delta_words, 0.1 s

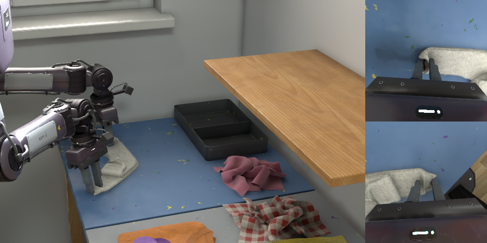R -225 830 1389, 17 98 -8, -50 1 -87, 26. L -215 830 1651, 10 99 -1, 44 -5 -90, 13. Base. Camera 845, 0 42 91, 100 -1 0

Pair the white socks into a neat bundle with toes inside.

R right 3 down 4 away 4 tipnear 1 close 10 L right 2 down 5 near 4 tipleft 1 close 6 B500500500
